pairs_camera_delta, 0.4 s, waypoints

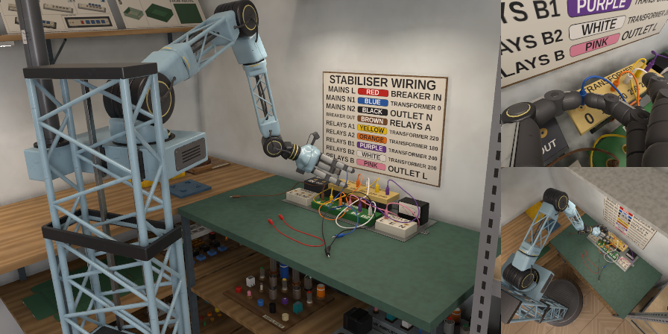R 335 12 1769, 91 35 22, 13 26 -96, 3, tips 0 -16 159, 30 94 176, 0 10 161, -30 94 177. Camera 1505, -5 -96 -29

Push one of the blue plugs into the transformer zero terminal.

position x=+3 y=+4 z=+1 rotation rx=+0.1 ry=-0.3 rz=+0.2 grip=-3 thumb thumb_x=+0 thumb_y=+13 thumb_z=-8 index index_x=+0 index_y=-4 index_z=+2 middle middle_x=+0 middle_y=-18 middle_z=-11 ring ring_x=+0 ring_y=-4 ring_z=+1
